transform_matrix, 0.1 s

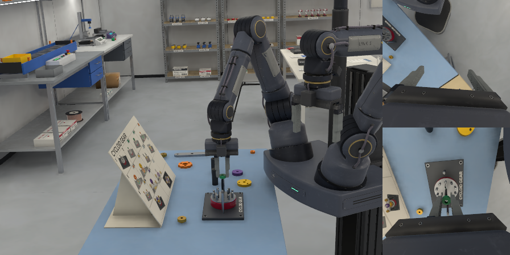R 377 -81 125, 0 0 -100, -89 45 0, 21. L 312 351 382, 0 0 -100, -31 95 0, 110. Base. Camera 1034 1340 775, -35 -89 -29, -93 38 -5
right matrix: -0.449 -0.893 0.000 0.377 -0.893 0.449 0.001 -0.081 -0.001 0.001 -1.000 0.125; gripper: 0.021
left matrix: -0.951 -0.310 0.000 0.312 -0.310 0.951 -0.003 0.351 0.001 -0.003 -1.000 0.382; gripper: 0.110
base: 0.000 0.000 0.000

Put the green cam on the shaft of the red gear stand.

right matrix: -0.449 -0.893 0.000 0.376 -0.893 0.449 0.001 -0.082 -0.001 0.001 -1.000 0.122; gripper: 0.017
left matrix: -0.951 -0.310 0.001 0.312 -0.310 0.951 -0.003 0.351 0.000 -0.003 -1.000 0.382
